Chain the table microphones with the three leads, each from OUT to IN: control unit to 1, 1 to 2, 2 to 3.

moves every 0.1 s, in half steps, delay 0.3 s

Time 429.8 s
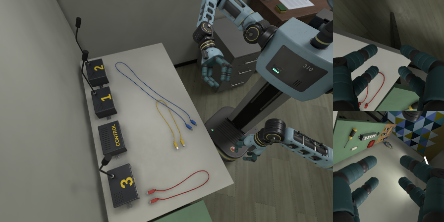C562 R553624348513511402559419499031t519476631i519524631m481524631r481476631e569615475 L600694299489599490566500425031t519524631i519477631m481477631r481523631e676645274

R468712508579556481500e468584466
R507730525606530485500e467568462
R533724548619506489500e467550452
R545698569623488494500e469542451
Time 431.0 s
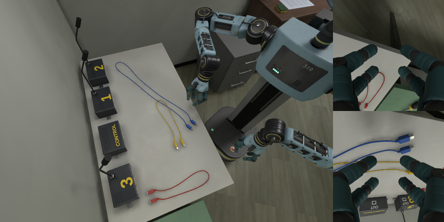C562 R548692370484596475559489420031t519476631i519524631m481524631r481476631e557638460 L600694298489599490566500425031t519524631i519477631m481477631r481523631e676645274

hold
hold
hold
hold
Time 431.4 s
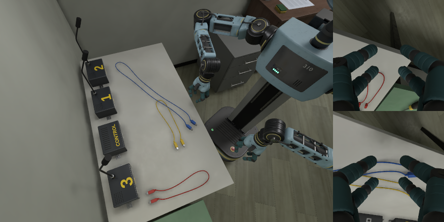C562 R551694376489599490566500425031t519476631i519524631m481524631r481476631e556638458 L600694298489599490566500425031t519524631i519477631m481477631r481523631e676645274

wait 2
B504498497
B512494491
B522490483
B531485476
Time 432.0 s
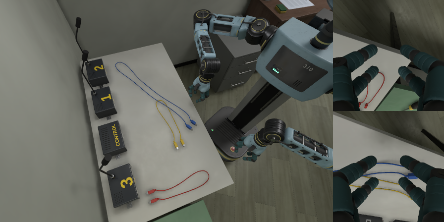C562 R551694376489599490566500425031t519476631i519524631m481524631r481476631e556638458 L600694298489599490566500425031t519524631i519477631m481477631r481523631e675645274

B539480469
B546477464
B550474460
B553472457
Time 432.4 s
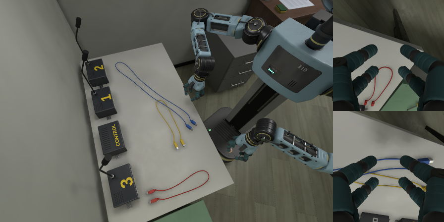C562 R540694379488599491562500421031t519476631i519524631m481524631r481476631e547639462 L584694299488599491562500422031t519524631i519477631m481477631r481523631e654645270

B555471456
B555472456
B553473458
B549476461
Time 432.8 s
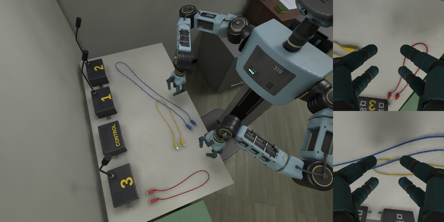C562 R515694390487599492552500415031t519476631i519524631m481524631r481476631e532638471 L549694305487599492552500415031t519524631i519477631m481477631r481523631e614645267

B543479466
B536482472
R507496499 B527486478
B518491485
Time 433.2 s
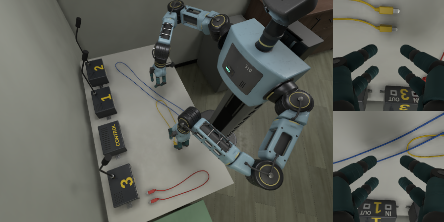C562 R491694403487599494541500409031t519476631i519524631m481524631r481476631e519638481 L514694315487599494541500409031t519524631i519477631m481477631r481523631e577645269

B509496493
hold
hold
hold
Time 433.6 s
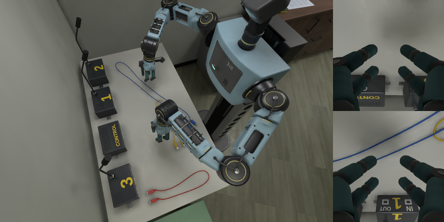C562 R480694411486599495536500407031t519476631i519524631m481524631r481476631e514638486 L499694321486599494536499407031t519524631i519477631m481477631r481523631e562645271

hold
hold
hold
hold
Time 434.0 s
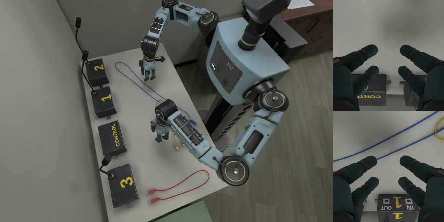C562 R481694410486599495536500407031t519476631i519524631m481524631r481476631e514638485 L499694321486599494536500407031t519524631i519477631m481477631r481523631e562645271

hold
L498504468
L492508435500500503500
L487516393499500506500
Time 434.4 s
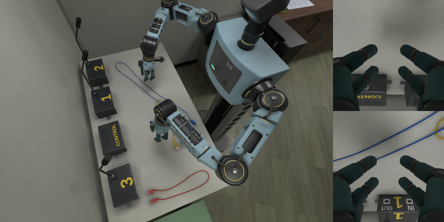C562 R481694410486599495536500407031t519476631i519524631m481524631r481476631e514638485 L499694321486599494536500407031t519524631i519477631m481477631r481523631e562645271

L483520363498498507500
L482522343496498508500
L481522334496498508500
L479522333495498509500
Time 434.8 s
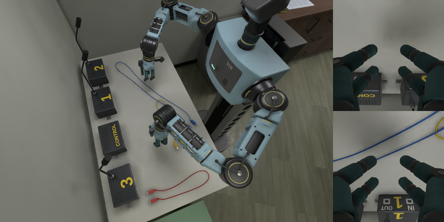C562 R480694410486599495536500407031t519476631i519524631m481524631r481476631e514638485 L497696310485599494536500407031t519524631i519477631m481477631r481523631e569644267

L478524331495498509500
L479526335495498509500
L481530341496498508500e515496493
L486542373496500508500
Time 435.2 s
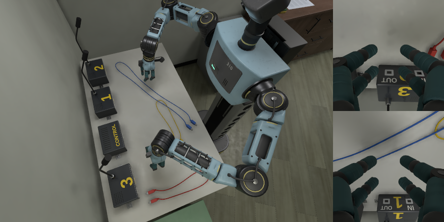C562 R481694410486599495536500407031t519476631i519524631m481524631r481476631e514638485 L494699284481598493537500407031t519524631i519477631m481477631r481523631e577644262

L490552411
L494544451
L498526478
hold
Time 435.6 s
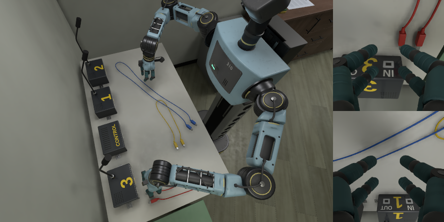C562 R481694410486599495536500407031t519476631i519524631m481524631r481476631e514638485 L490705260477597491537501407031t519524631i519477631m481477631r481523631e579644262

hold
hold
hold
hold
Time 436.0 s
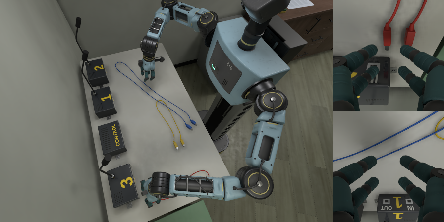C562 R481694410486599495536500407031t519476631i519524631m481524631r481476631e514638485 L490710256476597491537500407031t519524631i519477631m481477631r481523631e579645262

L500498503
hold
L501498504
hold
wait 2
